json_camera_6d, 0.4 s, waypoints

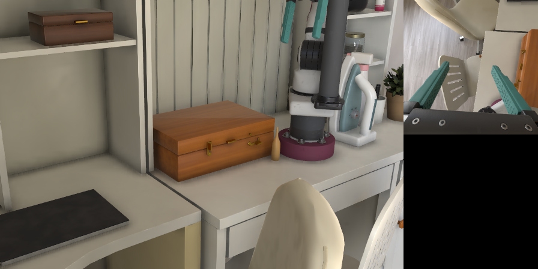R 224 -226 1130, -20 97 -12, -63 -3 78, 80. Camera 564, 2 -94 -35
{"arm": {"position": [0.224, -0.226, 1.130], "rotation": [-0.750, -0.234, -0.619, -0.630, -0.032, 0.776], "gripper": 0.080}}

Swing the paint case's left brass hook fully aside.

{"arm": {"position": [0.178, -0.205, 1.142], "rotation": [-0.800, -0.332, -0.499, -0.505, -0.076, 0.860], "gripper": 0.064}}
